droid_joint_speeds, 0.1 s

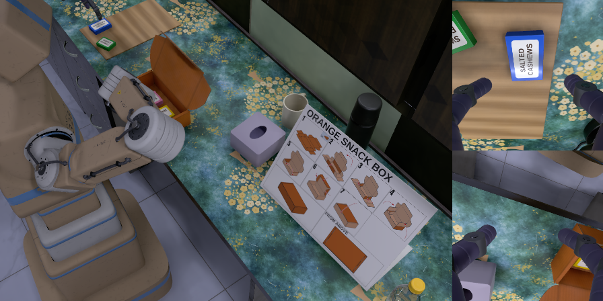R joints 137 36 -102 141 -70 25 86, 289 -208 960, 13 5 -99, -37 93 -1, 63, tips 0 -40 146, 0 39 147. L joints 143 75 -136 94 -81 6 25, 374 556 895, 21 3 -98, -17 99 0, 74, tips 0 46 146, 0 -45 147. Torso joints 410. Base. Camera 49 -988 2006, 30 52 -80, 86 -51 0

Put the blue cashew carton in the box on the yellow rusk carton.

[-0.01, 0.00, 0.00, 0.00, 0.00, -0.01, 0.00, 0.50, 0.000, 0.000, 0.000, 0.000, 0.000, 0.000, -0.76, -0.04, 0.25, -0.10, 0.43, -0.16, 0.06, 0.41, 0.000, 0.000, 0.000, 0.000, 0.000, 0.000, 0.002, 0.000, 0.000, 0.00]
